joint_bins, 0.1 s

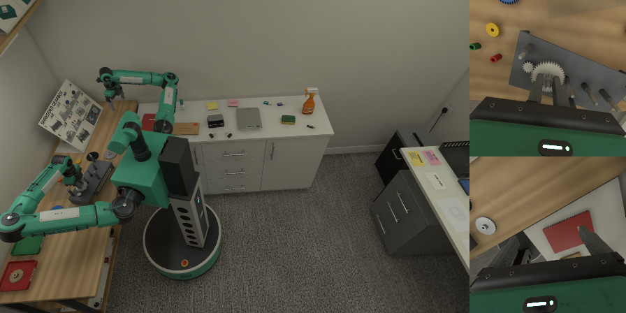R joints 114 79 -90 111 -77 110 -141, 457 -463 214, 1 0 -100, -8 -100 0, 110. L joints 115 34 -106 122 106 -78 95, 447 95 107, 0 0 -100, 20 -98 0, 18. Torso joints 519. Base. Camera -552 720 1406, 13 -60 -79, -98 -20 0

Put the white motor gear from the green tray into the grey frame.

128 128 128 128 128 128 128 255 126 128 127 128 125 129 129 0 128 128 128 128
